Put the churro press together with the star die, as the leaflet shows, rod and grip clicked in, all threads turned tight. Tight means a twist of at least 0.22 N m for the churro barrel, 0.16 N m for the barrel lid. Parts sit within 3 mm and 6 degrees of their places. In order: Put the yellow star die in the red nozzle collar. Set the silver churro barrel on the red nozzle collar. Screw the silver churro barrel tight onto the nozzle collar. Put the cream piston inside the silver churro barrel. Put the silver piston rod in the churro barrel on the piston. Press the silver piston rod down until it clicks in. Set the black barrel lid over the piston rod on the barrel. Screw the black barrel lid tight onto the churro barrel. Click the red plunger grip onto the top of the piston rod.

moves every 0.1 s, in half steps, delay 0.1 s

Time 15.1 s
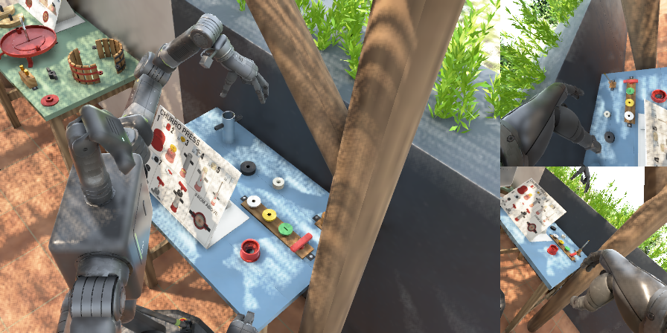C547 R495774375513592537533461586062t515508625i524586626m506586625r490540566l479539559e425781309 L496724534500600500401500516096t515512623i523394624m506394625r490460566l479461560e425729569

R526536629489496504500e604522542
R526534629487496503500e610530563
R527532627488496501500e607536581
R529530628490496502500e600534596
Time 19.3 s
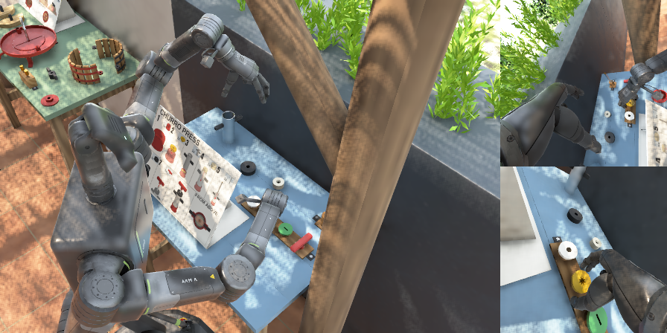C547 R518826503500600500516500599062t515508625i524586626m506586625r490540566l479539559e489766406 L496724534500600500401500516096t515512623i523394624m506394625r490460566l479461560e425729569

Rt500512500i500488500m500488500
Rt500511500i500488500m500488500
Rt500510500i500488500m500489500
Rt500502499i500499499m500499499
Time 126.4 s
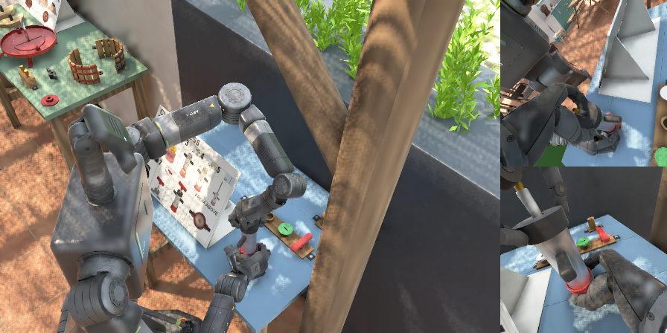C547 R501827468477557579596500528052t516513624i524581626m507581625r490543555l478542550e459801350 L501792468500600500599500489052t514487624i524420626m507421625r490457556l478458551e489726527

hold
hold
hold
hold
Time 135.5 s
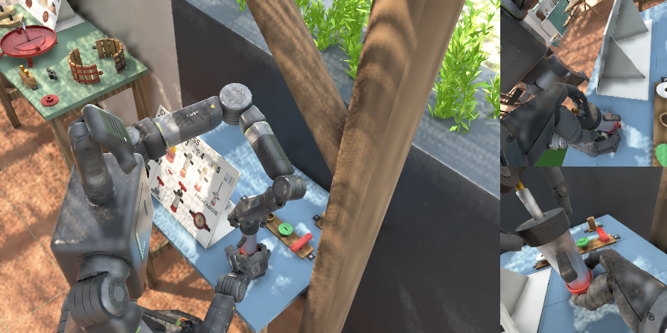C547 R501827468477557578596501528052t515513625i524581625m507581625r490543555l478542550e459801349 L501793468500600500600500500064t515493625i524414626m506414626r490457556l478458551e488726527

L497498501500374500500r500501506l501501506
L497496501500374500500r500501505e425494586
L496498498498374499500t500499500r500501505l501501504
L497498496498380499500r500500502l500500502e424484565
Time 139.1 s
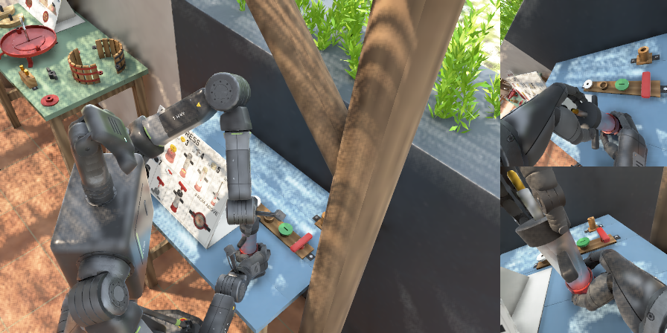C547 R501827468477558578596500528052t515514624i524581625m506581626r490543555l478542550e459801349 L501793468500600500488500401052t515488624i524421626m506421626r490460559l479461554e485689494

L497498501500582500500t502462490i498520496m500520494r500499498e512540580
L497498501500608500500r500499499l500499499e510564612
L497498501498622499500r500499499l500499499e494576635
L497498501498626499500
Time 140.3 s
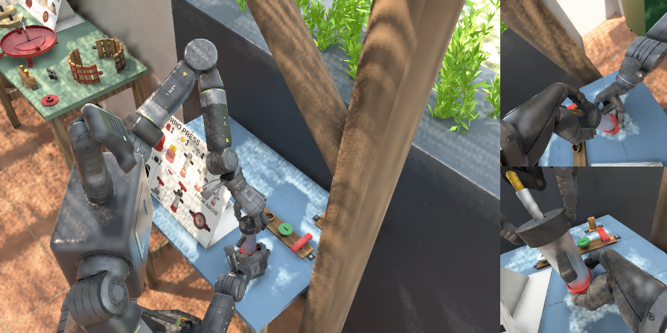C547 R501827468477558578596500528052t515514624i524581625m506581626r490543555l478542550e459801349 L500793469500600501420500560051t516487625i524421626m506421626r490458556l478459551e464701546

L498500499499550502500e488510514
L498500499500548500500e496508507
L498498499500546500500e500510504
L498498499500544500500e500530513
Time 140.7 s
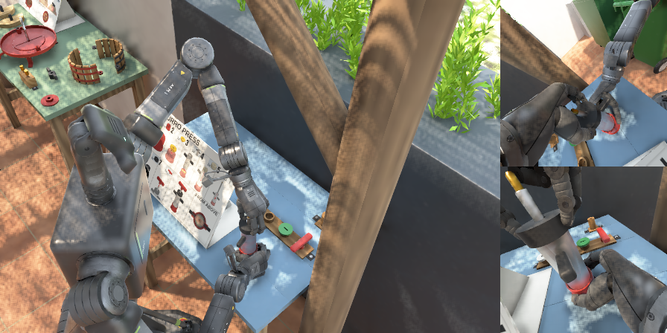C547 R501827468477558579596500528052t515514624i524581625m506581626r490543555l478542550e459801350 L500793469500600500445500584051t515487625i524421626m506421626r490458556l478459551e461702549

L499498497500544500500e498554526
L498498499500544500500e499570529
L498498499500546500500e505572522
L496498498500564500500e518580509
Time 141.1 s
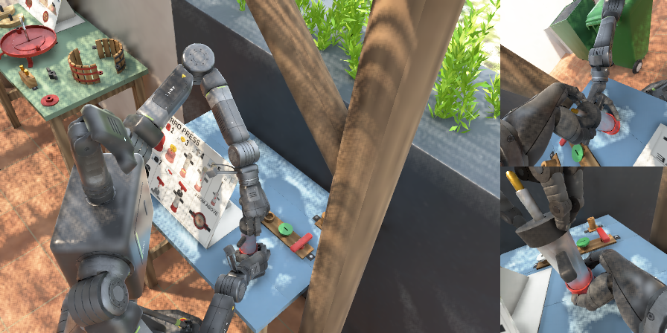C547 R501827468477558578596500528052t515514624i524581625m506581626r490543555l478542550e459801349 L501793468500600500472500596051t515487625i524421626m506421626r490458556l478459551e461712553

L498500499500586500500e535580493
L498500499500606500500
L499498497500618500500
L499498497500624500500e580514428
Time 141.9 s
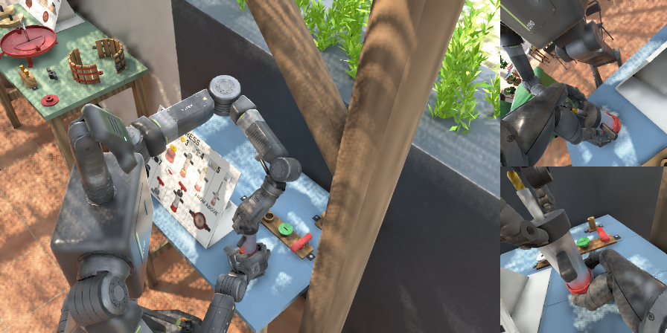C547 R501827468477558578596500528052t516513624i524581625m506581626r490543555l478542550e459801350 L501793468500600499589501545051t515487625i524422626m506422626r490458556l478459551e482728537

L498498499500536500500
L497498501
hold
hold
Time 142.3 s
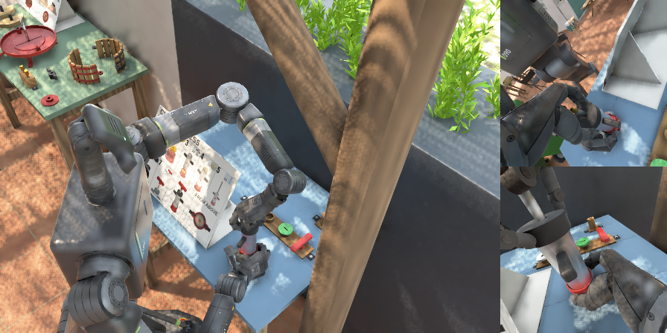C547 R501827468477558579596500528052t516514624i524581625m506581626r490543555l478542550e459801350 L501794468500600499599500514051t515487625i524422626m506422626r490458556l478459551e487729531

L498498499500522500500e508490484
Re503502499 L498498499501548498500
L498498499503572499500
L498498499502584501500
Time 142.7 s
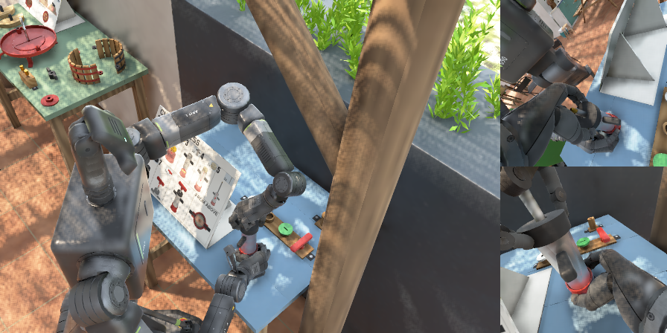C547 R501827468477557579596500528052t516514624i524581625m506581626r490543555l478542550e459802349 L501794469500600499600500499051t515487625i524422626m506421626r490458556l478459551e488727528

L498500499502580501500
L498498499500564500500
L497498501500538500500
L497498501
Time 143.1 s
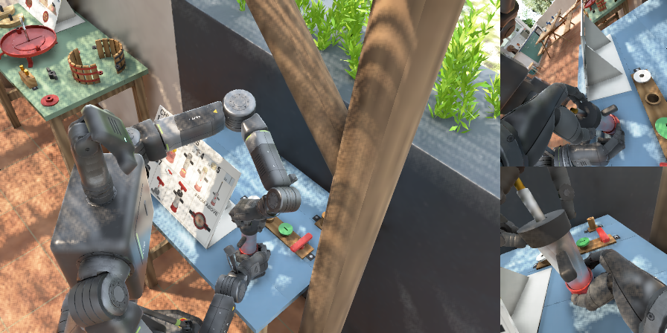C547 R501827468477557579596500528052t516514624i524581625m506581626r490543555l478542550e459801349 L501794468500600500586500449051t515488625i524422626m506422626r490458556l478459551e492727520

hold
Rt501537490m499482496 L498498499
hold
L498498499500518500500e503474486
L497498501500552500500t501462490r499499500e506460470
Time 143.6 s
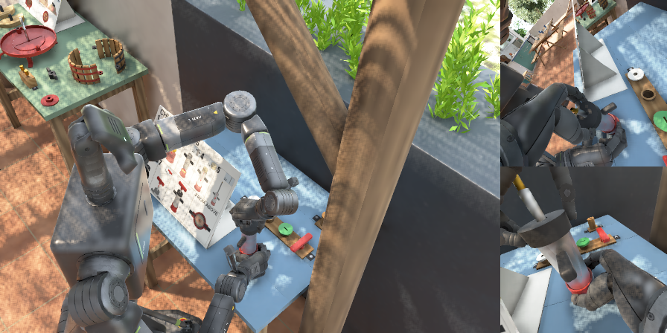C547 R501827468477557579596500528052t515514624i524581625m506581626r490543555l478542550e459801349 L501794468500600500583500444051t515488625i524422626m506422626r490458556l478459551e493727519

L498498499500560500500
L498498499500538500500
R498498499500498500500
hold
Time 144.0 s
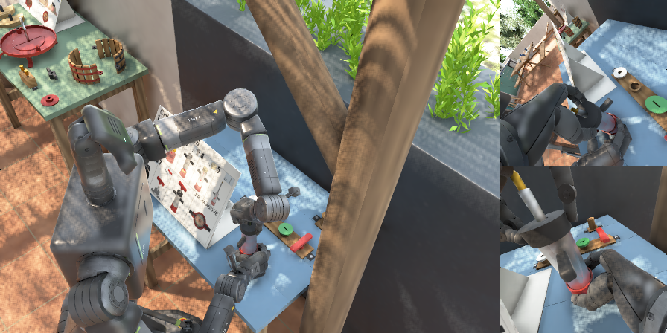C547 R501827468477557579596500527052t516514625i523581625m505581626r490543555l478542550e459801350 L501794468500600500563500422051t517488625i523421626m506422626r490457556l478459551e493722515

Lt498462490i499520496
L498498499500508500500
L496498498500536500500e502484487
L496498498501562498500e501462476
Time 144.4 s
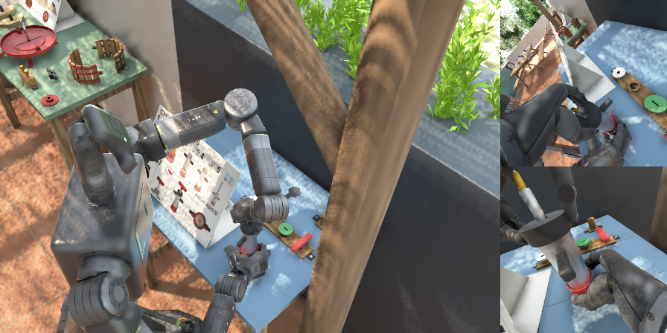C547 R501827468477558579596500528052t516514625i523581625m505581626r490543555l478542550e459801349 L501794468500600499561500421051t517488625i524421626m506422625r489457556l478459551e493722515

L498498499501552498500
Rt500537490 L498498499t496462490m500518495
Lt493462489m500517495
hold
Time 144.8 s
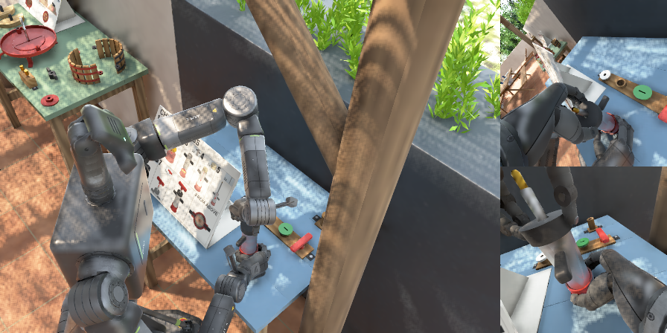C547 R501827468478558579596500527053t517513625i523581625m505581625r490543555l478542550e459801350 L501794468500600500536500407051t520488625i524421626m506423625r489457556l478459551e493717512

hold
Rt498520497i500491499m501491499 L498498499500504500500t495480497i500510499m501509498
Rt500501500i500500501m500500501 Lt501500500i500501500m500501500
Rt500499500i500501500m500501500 Lt500501500i500499500m500499500
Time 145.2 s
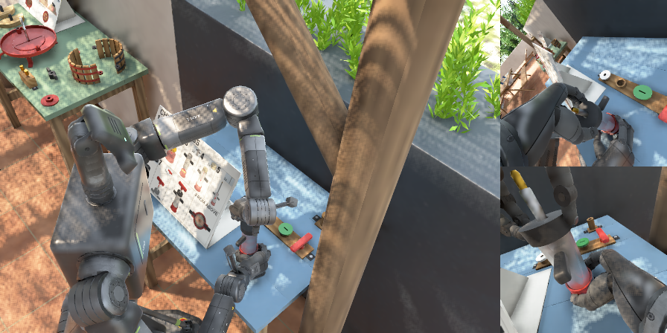C547 R501827468478558579596500527053t517513625i523581625m506581626r490543555l478542550e459801350 L501794468500600500536500407051t519488625i524421626m505423626r489457556l478459551e493717512

Rt500499500i500501500m500501500 L498498499500502500500t500501500i500499500m500499500
Rt500498500i500501500m500501500 Lt499501500i500498500m500498500
Rt500497500i500502500m500502500 Lt499502500i500498500m500498500
Rt500492499i500508500m500508499r500499504l500499503 Lt498506500i500492500m500491500r500502503l500500502
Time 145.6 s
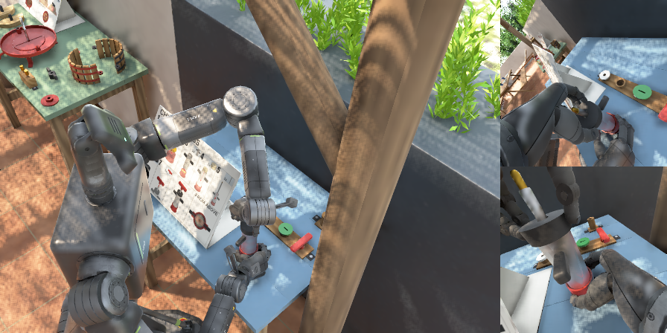C547 R501827468477557578596500528058t517510625i523584625m506583626r490543555l478542550e459801349 L501793468500600500535500406056t520491625i524418626m505420626r489457556l478459551e494717512

Rt499489499i500513500m500513499 Lt497506500i500491500m501488500r501503504l500501503
Ri500509500m501509500r500498507l501498506 Lt496504500i500494500m501491500r500502507l501502506
Rt499496500i500502500m501503500r500499504l501499503 Lt497501500i500499500m501498500
Rr500500504 Lt498499500r500500504l500500503
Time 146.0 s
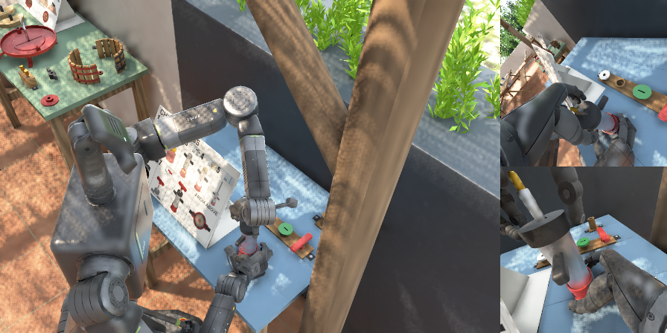C547 R501827468477557578596500528080t516500624i523596626m506595626r490541561l478540555e460801349 L501794468500600500535500406072t516496625i524410626m506409626r490460562l478460556e494717512

Rr500500502l500500502 Ll500500502
Rr500500502 Lr500500502
Ri501499500r500500502 Lr500500502
R503494486r500500502l500500502 L497482501l501500501
R510484461r500499501 L497454501
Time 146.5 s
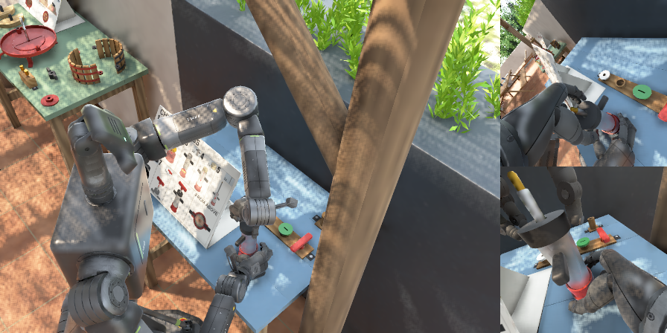C547 R501827468477557578596500528079t515500624i524594626m507594625r490541565l478539558e460801349 L501793468500600500535500406070t515495625i524411626m506411626r490460566l478461559e494717512

R517476433 L498426499e486456506
R521472417l501500501 L499410497e480442504
R523468411 L503424499500486500500t500496500i500504500m500505500e481446502
R524466409 L513456502500462500500t500490500i500509500m500511500e488470501
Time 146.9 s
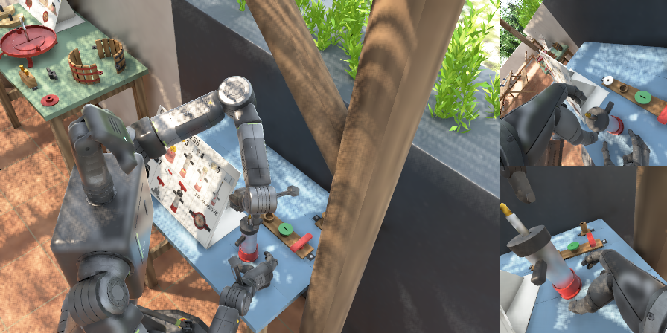C547 R505823454477558578596500528079t515500624i524593626m507594625r490540566l479539560e461795339 L501779468500600500535500406070t515495625i524411626m506411626r490460566l479461559e491709513

R522470419 L522492504500442500500t500489500i500510500m500512500
R519478434 L529514505500434500500t500490500i500510500m500506500
R513484460 L528522507500432500500t500497500i500505500m500505500
R504492482 L528524507500432500500t500498500i500504500e505522507
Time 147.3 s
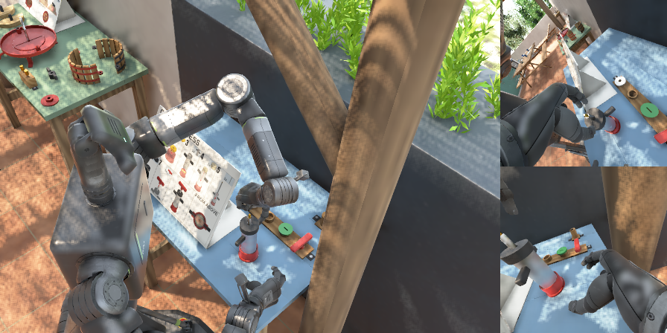C547 R509818439477557578596500528079t515500624i524593626m507594625r490540566l479539560e462782325 L506778469500600500568500427046t515484625i524423626m506422626r490460566l479461559e490708514

L528524507500430500500i500503499m500503499e504522511
L526524506500432500500t500487498i499509499m500507498r500500498l500500499e502524514
L526526506500432500500t500498499i500502499m500502499r500500499l500500501e500526518
L526526506501432498500i500498500m500499500r500500501e499526520
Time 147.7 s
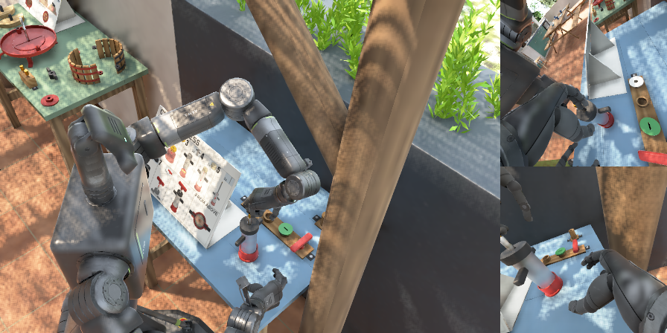C547 R510817438477557578596500528079t515500624i524593626m507594625r490540566l479539560e463780323 L511783470499600500594501467033t515477624i523430625m506428625r490460565l479461559e491713516

L529524505499432497500t500505501r500500501l500500501e495520524
L527522504498432499500m500497501e495520524
L527522504500432500500e495522524
L526524506500432500500m500500501e493524528
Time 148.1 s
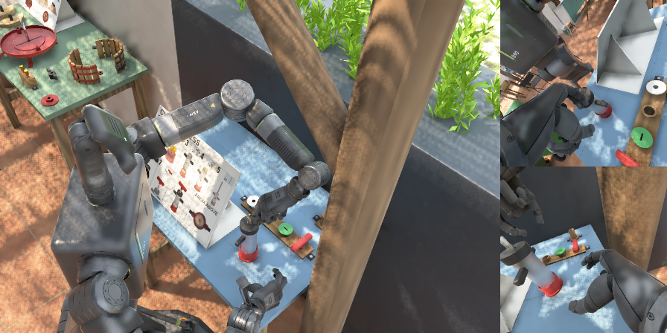C547 R510818438477557578596500528079t515500624i524593626m507594625r490540566l479539560e463780323 L517788471499600500599501515041t515481625i523426625m506425625r490460566l479461560e491717520

L527524504499432497500m500501500e488534539
L526524506499432497500
L526524506500432500500
L529524505500432500500
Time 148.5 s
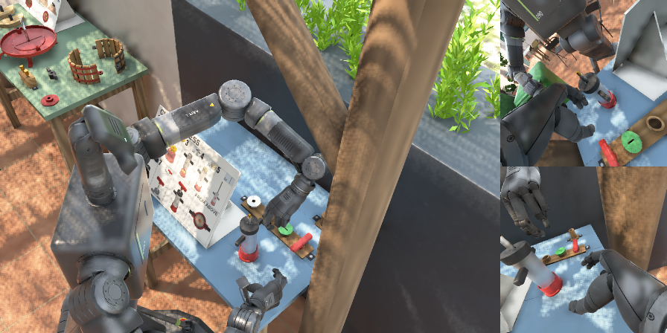C547 R510818438477557578596500528079t515500624i524593626m507594625r490540566l479539560e463780323 L523794472500600500581500559041t515481625i523426625m506426625r490460566l479461560e488723527

L529524505500430500500e479524539
L527522504499432497500
L525522503499432497500
L525524503500432500500
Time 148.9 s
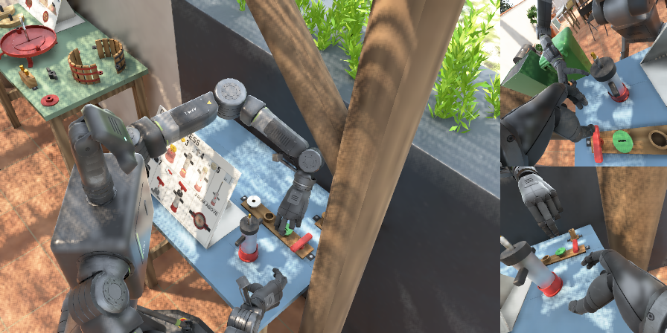C547 R510817438477557578596500528079t515500624i524593626m507594625r490540566l479539560e463780323 L529799473500600500545500589040t515481625i523426625m506426625r490460566l479461560e484727534

L527524504500432500500
L529524505501432498500e483494521
L527522504499432497500e485486517
L527522504501430498500e485494517
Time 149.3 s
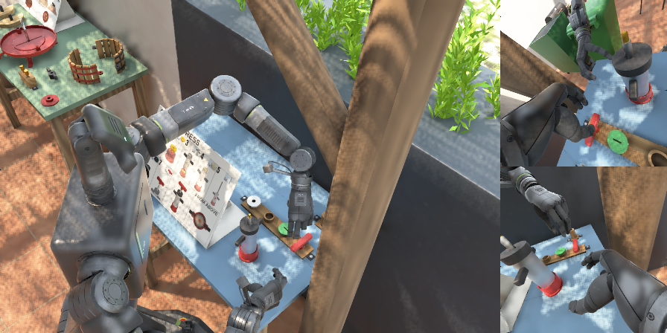C547 R510818438477557578596500528079t515500624i524593626m507594625r490540566l479539560e463780323 L535804474500600500498500600040t515481625i523426625m506426625r490460566l479461560e481728539

L525522503500430500500e491492509
L527522504498432499500e498482499
L525520503499438497500e504476491
L520516501501448498500e511474483
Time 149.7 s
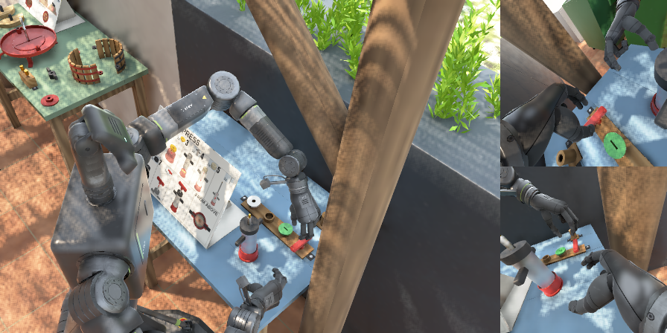C547 R510818438477557578596500528079t515500624i524593626m507594625r490540566l479539560e463780323 L541809475500600500453500588040t515481625i523426625m506426625r490460566l479461560e479726541

L512510499500466500500e511478483
L505504498500484500500e508490488
L500500500500494500500
hold
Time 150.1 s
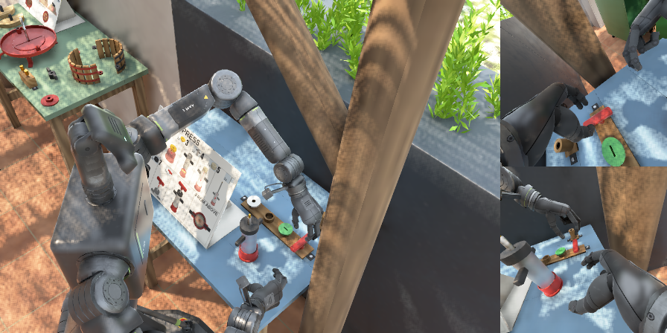C547 R510818438477557578596500528079t515500624i524593626m507594625r490540566l479539560e463780323 L543811475500600500436500577040t515481625i523426625m506426625r490460566l479461560e480722539

hold
L498496499
hold
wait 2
L500520500500496500500
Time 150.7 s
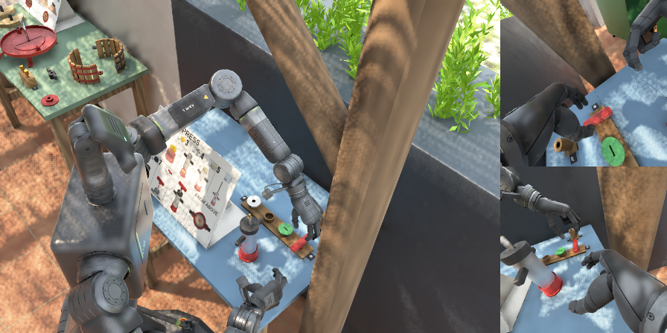C547 R510818438477557578596500528079t515500624i524593626m507594625r490540566l479539560e463780323 L543811475500600500436500577040t515481625i523426625m506426625r490460566l479461560e480722538

L500542500500494500500e510528494
L498552499500494500500e508540497
L497546501498494499500e503542504
L499538502e503542504
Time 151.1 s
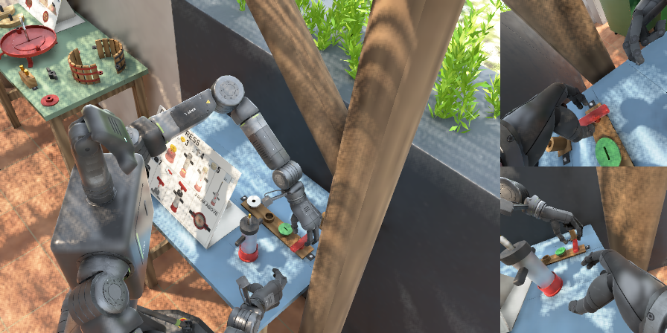C547 R510818438477557578596500528079t515500624i524593626m507594625r490540566l479539560e463780323 L544819475500600500433500574040t515481625i523426625m506426625r490460566l479461560e482726538

L499532502e497540505
L498520499e498530504
L498506499e499512502
hold
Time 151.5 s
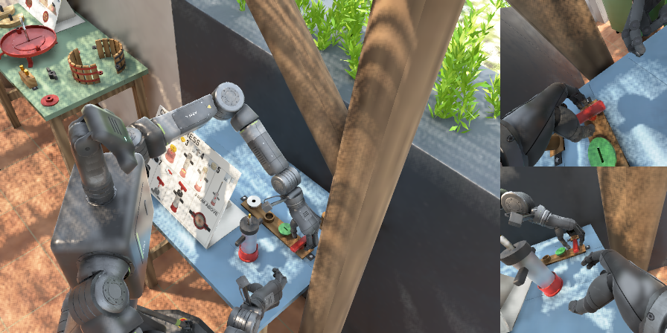C547 R510818438477557578596500528079t515500624i524593626m507594625r490540566l479539560e463780323 L544825475500600499432501574040t515481625i523426625m506426625r490460566l479461560e482734539

Lt500496500i500502500m500503500
Lt500494500i500504500m500505500
Li500504500m500505500
Lt500495500i500504500m500505500
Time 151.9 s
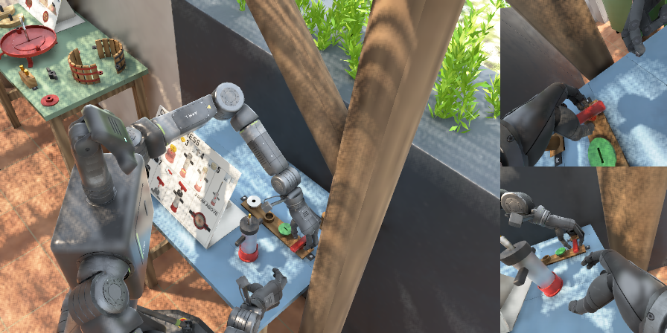C547 R510817438477557578596500528079t515500624i524593626m507594625r490540566l479539560e463780323 L544825475500600499432501574033t515477625i523429625m506429625r490460566l479461560e481734539

Lt500495500i500504500m500505500
Lt500495500i500504500m500505500
Lt499495500i500504500m500506500
Lt499495500i500504500m500506500
